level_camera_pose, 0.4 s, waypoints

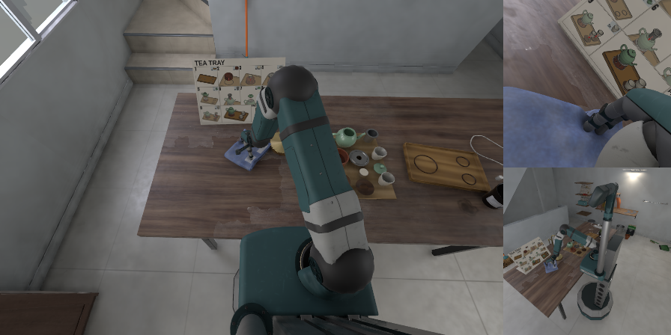R -20 823 579, 1 100 -2, -32 2 95, 92, tips 16 -8 122, 21 94 127, 4 103 126. Base. Head 0 60. Camera 848, 0 87 50, 100 0 0
R495706395501600498468502595092t500500500i500500500m500500500 B500500500 E500500

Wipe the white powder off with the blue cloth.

R483707403501600496464504593094t500501500m500503500 E503499
